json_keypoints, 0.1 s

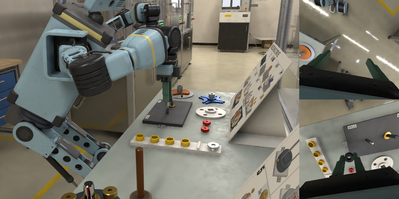R 419 -368 109, 1 0 -100, 33 95 0, 27. L 406 261 176, 0 1 -100, 0 100 1, 110. Base. Camera 310 -1318 422, 5 95 -32, 100 -5 -1
{"right": {"points": [417.8, -368.0, 228.7, 411.2, -390.1, 108.6, 426.4, -346.0, 108.7]}, "left": {"points": [406.4, 259.5, 295.8, 406.2, 325.6, 176.4, 406.3, 195.6, 175.2]}, "base": [0.0, 0.0, 0.000]}

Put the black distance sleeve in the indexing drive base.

{"right": {"points": [424.9, -317.5, 229.7, 419.8, -334.6, 109.6, 431.6, -300.1, 109.8]}, "left": {"points": [406.5, 259.6, 296.0, 406.3, 325.6, 176.5, 406.5, 195.6, 175.4]}}
